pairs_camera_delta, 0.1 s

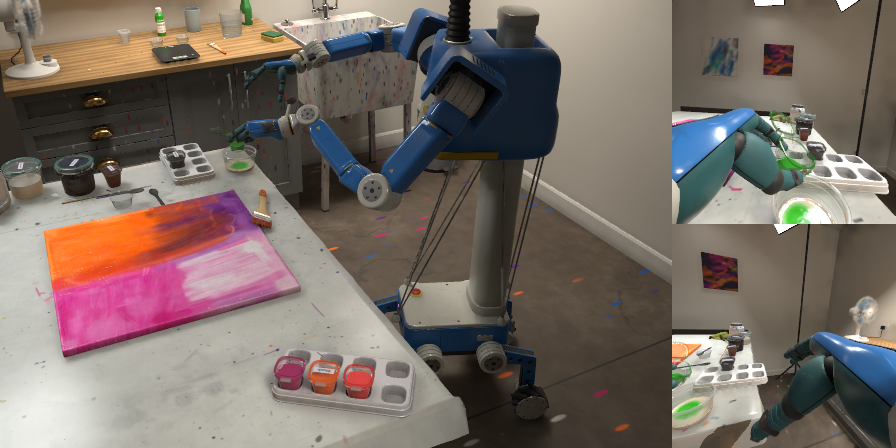R -233 -426 2165, -38 91 -18, -92 -38 1, 96, tips 15 -12 123, 21 106 124, 4 106 125. L -287 -247 1974, -73 31 61, 63 -4 77, 23, tips 15 -21 124, 14 -72 125, 6 -45 63. Base. Camera 907, -2 -86 -51

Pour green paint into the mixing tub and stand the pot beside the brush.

R: position x=+0 y=+0 z=+0 thumb thumb_x=-1 thumb_y=-1 thumb_z=+0 index index_x=+0 index_y=+0 index_z=+0 middle middle_x=+0 middle_y=+0 middle_z=+0 | L: position x=+0 y=+1 z=-1 rotation rx=+0.8 ry=-1.2 rz=+0.0 grip=-15 thumb thumb_x=+4 thumb_y=-38 thumb_z=-14 index index_x=+7 index_y=+38 index_z=-15 middle middle_x=+0 middle_y=+0 middle_z=+0 | base forward=+0 left=+0 turn_left=+0.0
